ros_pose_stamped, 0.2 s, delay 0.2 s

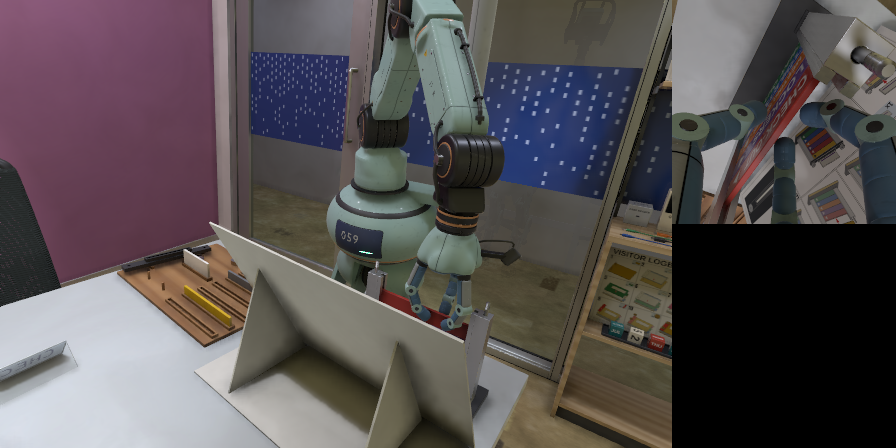R 413 332 143, -1 -1 -100, 99 -11 -1, 28, tips 0 -23 147, 19 12 146, -17 10 146. Base. Camera 994 461 491, -82 -47 -34, -52 85 7
pose: {position: {x: 0.4129, y: 0.3323, z: 0.1432}, orientation: {x: -0.746, y: -0.665, z: 0.005, w: 0.001}}
gripper: {position: 0.0276}
thumb: {thumb_x: 0.0000, thumb_y: -0.0233, thumb_z: 0.1467}
index: {index_x: 0.0187, index_y: 0.0117, index_z: 0.1460}
middle: {middle_x: -0.0171, middle_y: 0.0105, middle_z: 0.1457}
base: {forward: 0.0000, left: 0.0000, turn_left: 0.000}

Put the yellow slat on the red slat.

pose: {position: {x: 0.4132, y: 0.3324, z: 0.1880}, orientation: {x: -0.746, y: -0.665, z: 0.005, w: 0.001}}
gripper: {position: 0.0294}
thumb: {thumb_x: 0.0000, thumb_y: -0.0227, thumb_z: 0.1471}
index: {index_x: 0.0198, index_y: 0.0114, index_z: 0.1469}
middle: {middle_x: -0.0188, middle_y: 0.0107, middle_z: 0.1463}
